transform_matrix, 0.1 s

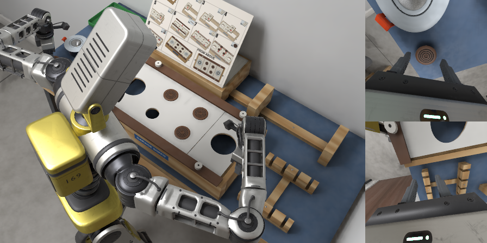R 414 -253 1032, 0 0 -100, 93 37 0, 45. L 123 646 895, 0 0 -100, -31 -95 0, 76. Base. Camera -150 -693 2208, 34 47 -81, 84 -55 3
right matrix: -0.371 0.929 -0.001 0.414 0.929 0.371 -0.003 -0.253 -0.002 -0.002 -1.000 1.032; gripper: 0.045
left matrix: 0.952 -0.306 -0.002 0.123 -0.306 -0.952 0.002 0.646 -0.003 -0.001 -1.000 0.895; gripper: 0.076
base: 0.000 0.000 0.000

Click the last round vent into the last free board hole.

left matrix: 0.952 -0.306 -0.001 0.123 -0.306 -0.952 0.003 0.646 -0.002 -0.002 -1.000 0.886
